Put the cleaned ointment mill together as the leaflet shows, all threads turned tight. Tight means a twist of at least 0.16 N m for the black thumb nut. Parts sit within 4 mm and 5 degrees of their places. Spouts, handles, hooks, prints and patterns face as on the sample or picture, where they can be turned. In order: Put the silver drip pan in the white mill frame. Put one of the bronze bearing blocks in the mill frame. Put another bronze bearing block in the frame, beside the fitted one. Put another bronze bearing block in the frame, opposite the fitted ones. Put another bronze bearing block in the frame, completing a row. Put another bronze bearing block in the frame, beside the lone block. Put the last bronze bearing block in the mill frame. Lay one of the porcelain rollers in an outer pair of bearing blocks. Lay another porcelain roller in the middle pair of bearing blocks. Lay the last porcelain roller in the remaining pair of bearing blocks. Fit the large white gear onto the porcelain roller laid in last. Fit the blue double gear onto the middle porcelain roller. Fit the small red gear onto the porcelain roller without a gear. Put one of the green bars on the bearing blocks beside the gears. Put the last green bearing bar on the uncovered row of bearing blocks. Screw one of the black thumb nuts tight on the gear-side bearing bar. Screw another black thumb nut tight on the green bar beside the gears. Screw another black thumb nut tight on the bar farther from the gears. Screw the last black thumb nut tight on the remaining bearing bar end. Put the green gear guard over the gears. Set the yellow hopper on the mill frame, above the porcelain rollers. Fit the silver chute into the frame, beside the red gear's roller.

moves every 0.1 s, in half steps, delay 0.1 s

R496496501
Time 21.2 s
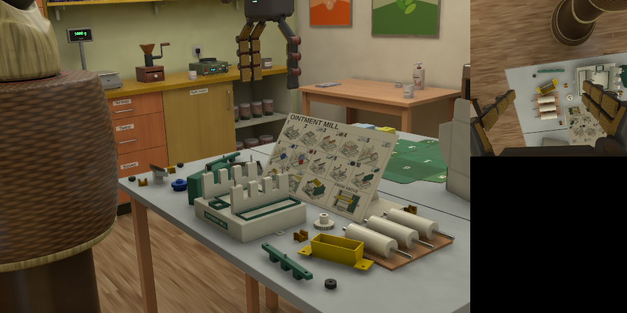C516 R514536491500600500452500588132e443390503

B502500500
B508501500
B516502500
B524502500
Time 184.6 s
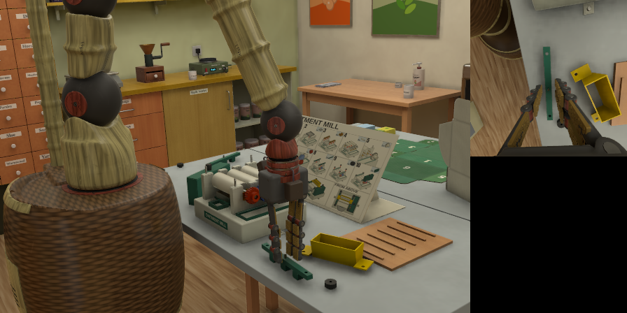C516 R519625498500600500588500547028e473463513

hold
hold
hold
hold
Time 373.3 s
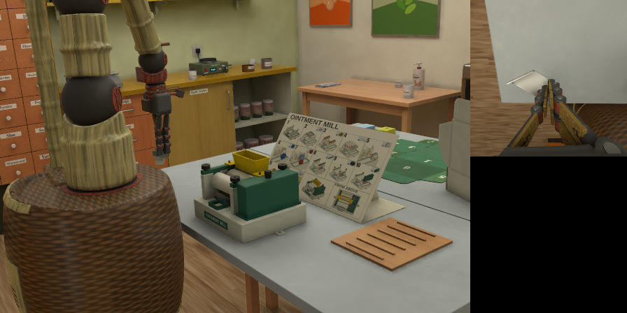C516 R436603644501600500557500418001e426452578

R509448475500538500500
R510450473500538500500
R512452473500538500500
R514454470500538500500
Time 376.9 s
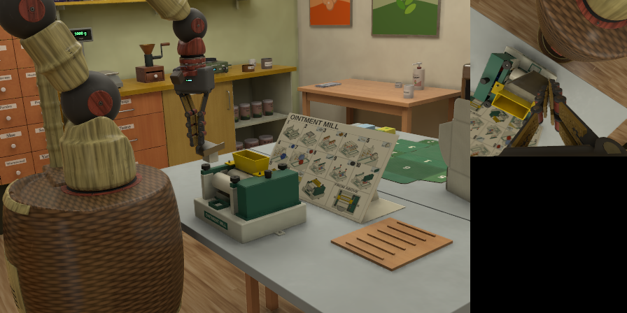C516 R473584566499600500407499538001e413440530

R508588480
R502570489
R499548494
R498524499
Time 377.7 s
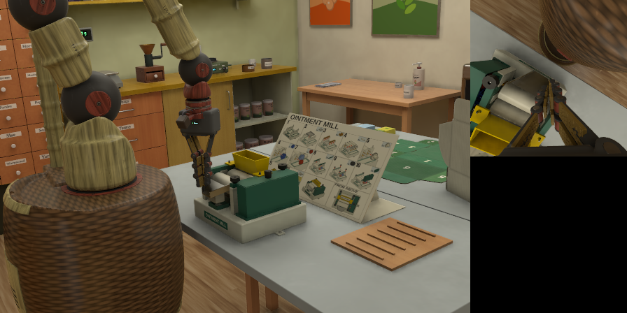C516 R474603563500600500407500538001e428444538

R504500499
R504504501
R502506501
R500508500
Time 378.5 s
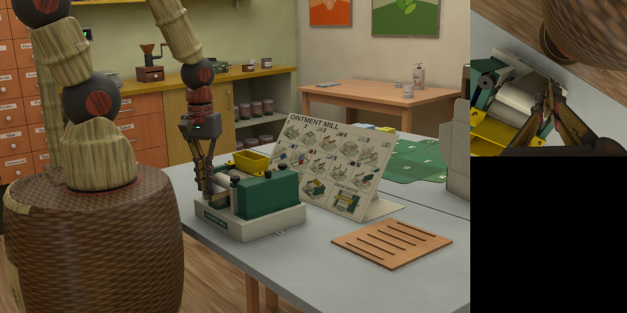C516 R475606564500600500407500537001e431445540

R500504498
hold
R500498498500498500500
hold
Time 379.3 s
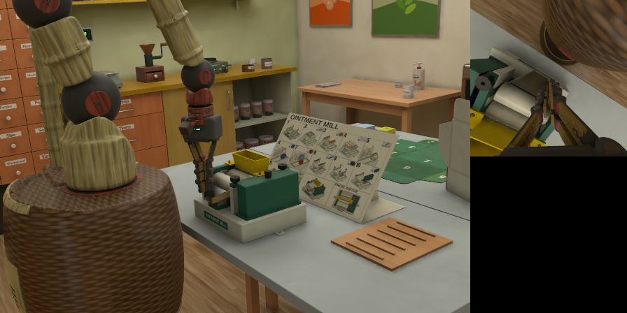C516 R475607564500600500407500537001e433446541

hold
R499498496
hold
hold
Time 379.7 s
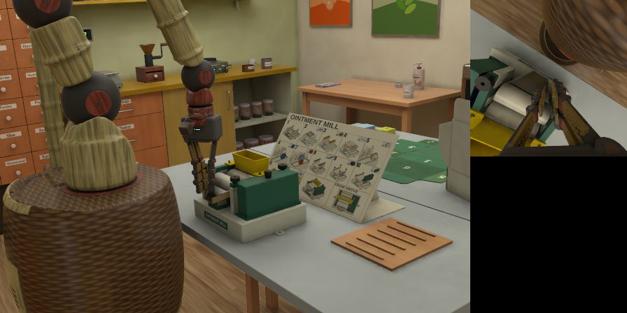C516 R475608564500600500407500537014e433446540

hold
R500476498
R498452499500500500536
R498426499
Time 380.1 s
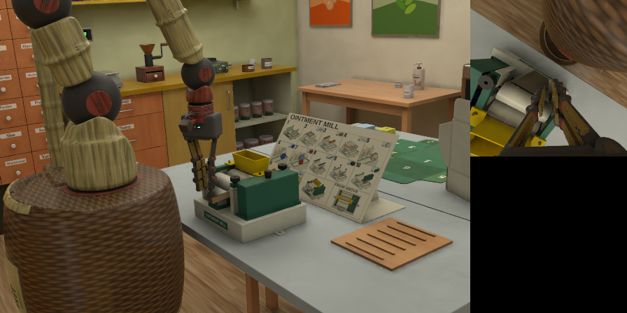C516 R475603564500600500407500537014e428444538

R498412499
R500404498
R500406498
R501406498
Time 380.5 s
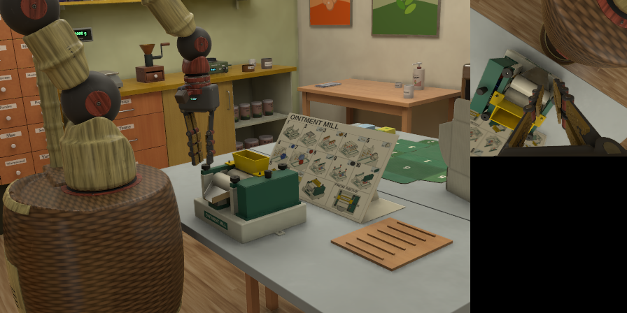C516 R475584564501600500407501537029e411440528

R500410498
R500426498
R500446498
R500472498
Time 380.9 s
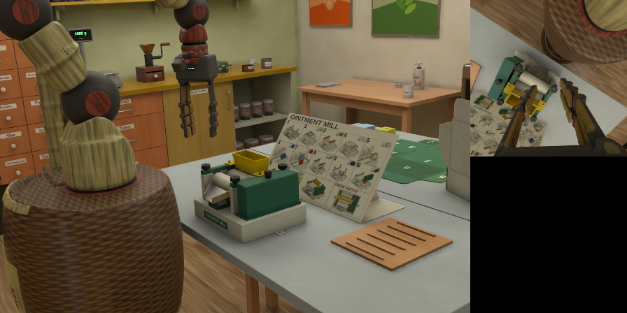C516 R475569564501600500407501537050e400439522

R500490498
hold
hold
hold
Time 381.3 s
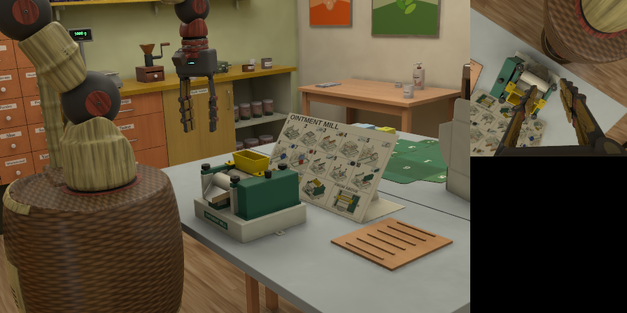C516 R475568564500600499407500537050e400439522

hold
hold
hold
hold
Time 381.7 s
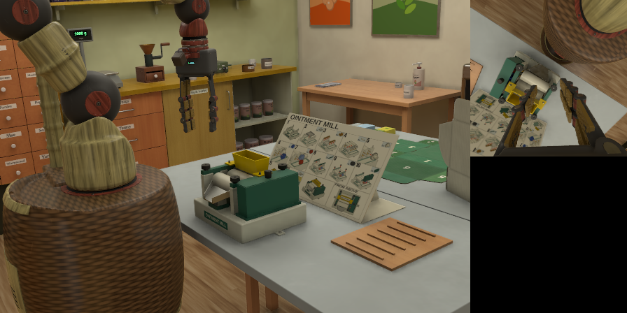C516 R475568564500600499407500537050e400439522

hold
hold
hold
hold
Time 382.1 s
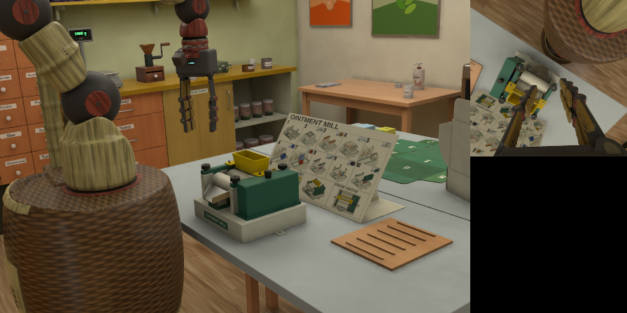C516 R475568564500600499407500537050e400439522

done
